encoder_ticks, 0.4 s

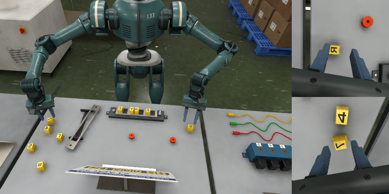R joints 50 62 -52 77 -107 87 -12, 479 -463 60, 0 1 -100, 36 -93 -1, 42. L joints 56 56 -67 104 -122 66 31, 522 253 78, 41 -12 -90, -28 -96 0, 41. Torso joints 466. Base. Camera 1100 9 822, -71 3 -71, 2 100 2
2620,2753,1451,2925,831,3042,1915,42,2682,2687,1283,3234,657,2797,2404,41,466,0,0,2048

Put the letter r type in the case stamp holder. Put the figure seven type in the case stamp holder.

2620,2753,1451,2926,830,3041,1915,42,2667,2675,1281,3214,621,2802,2472,41,466,0,0,2048
